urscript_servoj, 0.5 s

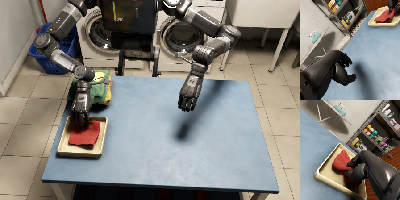R joints 63 30 -73 92 18 -61 64, 616 -97 52, 29 2 -96, 95 9 30, 3, tips 15 33 125, 22 53 126, 3 50 127, -13 48 122, -27 48 109. L joints 61 62 -47 100 72 -69 10, 528 327 154, 0 0 -100, -94 35 0, 35, tips 15 -22 124, 21 -72 125, 4 -72 125, -13 -73 121, -27 -75 109. Torso joints 286. Base. Camera 1354 269 1034, -68 -8 -73, -13 99 2
servoj([1.1068, 0.5312, -1.2788, 1.6042, 0.3180, -1.0684, 1.1153]) # right
rq_move(246) # right
set_thumb([0.015, 0.033, 0.125]) # right
set_index([0.022, 0.053, 0.126]) # right
set_middle([0.003, 0.050, 0.127]) # right
set_ring([-0.013, 0.048, 0.122]) # right
set_little([-0.027, 0.048, 0.109]) # right
servoj([1.0591, 1.0868, -0.8156, 1.7368, 1.2506, -1.2117, 0.1720]) # left
rq_move(162) # left
set_thumb([0.015, -0.022, 0.124]) # left
set_index([0.021, -0.072, 0.125]) # left
set_middle([0.004, -0.072, 0.125]) # left
set_ring([-0.013, -0.073, 0.121]) # left
set_little([-0.027, -0.075, 0.109]) # left
set_torso([0.286])
set_base([0.000, 0.000, 0.0000])

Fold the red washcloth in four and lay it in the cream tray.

servoj([1.2079, 0.5043, -1.2674, 1.5492, 0.4186, -1.0831, 1.0532]) # right
rq_move(255) # right
set_thumb([0.022, 0.082, 0.097]) # right
set_index([0.018, 0.022, 0.110]) # right
set_middle([0.006, 0.034, 0.117]) # right
set_ring([-0.012, 0.047, 0.122]) # right
set_little([-0.027, 0.049, 0.109]) # right
servoj([1.0605, 1.0875, -0.8150, 1.7380, 1.2512, -1.2132, 0.1726]) # left
set_thumb([0.015, -0.023, 0.124]) # left
set_base([0.000, 0.000, -0.0002])
